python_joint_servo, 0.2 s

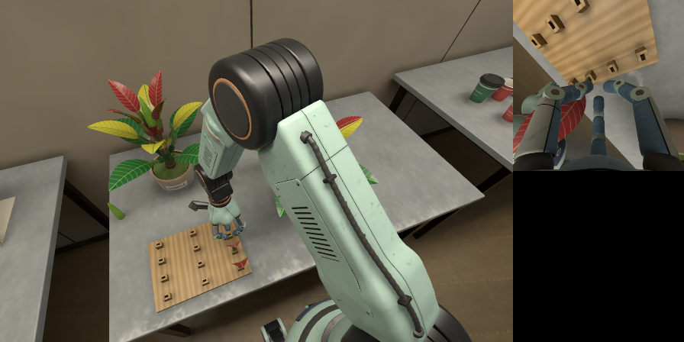R joints -20 40 111 3 34 76, 355 161 94, -22 -1 -97, 52 -85 -11, 19, tips 0 -18 146, 15 9 146, -15 9 146. Torso joints 288. Base. Head -20 53. Camera 41 185 811, 57 -21 -80, -34 -94 0
arm.servo_j([-0.355, 0.696, 1.945, 0.052, 0.599, 1.322])
arm.gripper.move(0.019)
arm.move_thumb(0.000, -0.018, 0.146)
arm.move_index(0.015, 0.009, 0.146)
arm.move_middle(-0.015, 0.009, 0.146)
torso.move(0.288)
base.move(0.000, 0.000, 0.000)
head.move(-0.352, 0.921)

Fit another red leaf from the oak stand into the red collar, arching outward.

arm.servo_j([-0.355, 0.700, 1.946, 0.053, 0.591, 1.318])
arm.move_index(0.015, 0.008, 0.145)
